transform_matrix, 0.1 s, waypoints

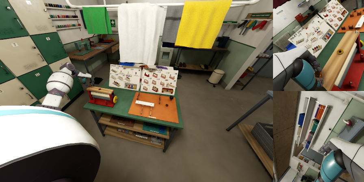R 396 -561 411, 91 39 15, 39 -92 3, 119, tips 21 -14 152, 30 130 154, 6 130 155. L 462 929 189, -1 1 -100, -99 10 1, 18, tips 21 -39 152, 30 -78 154, 5 -77 154. Base. Head 37 39. Camera 132 53 750, 62 47 -63, 61 -79 0
right matrix: -0.151 0.388 0.909 0.396 -0.026 -0.921 0.388 -0.561 0.988 0.035 0.149 0.411; gripper: 0.119; thumb: 0.021 -0.014 0.152; index: 0.030 0.130 0.154; middle: 0.006 0.130 0.155
left matrix: -0.102 -0.995 -0.007 0.462 -0.995 0.102 0.015 0.929 -0.014 0.008 -1.000 0.189; gripper: 0.018; thumb: 0.021 -0.039 0.152; index: 0.030 -0.078 0.154; middle: 0.005 -0.077 0.154
base: 0.000 0.000 0.000
head: 0.653 0.679

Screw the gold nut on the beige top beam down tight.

right matrix: -0.147 0.392 0.908 0.397 -0.025 -0.919 0.393 -0.562 0.989 0.035 0.145 0.411
left matrix: -0.351 -0.936 -0.008 0.461 -0.936 0.351 0.004 0.928 -0.001 0.009 -1.000 0.192; gripper: 0.005; thumb: 0.021 -0.041 0.152
head: 0.651 0.679
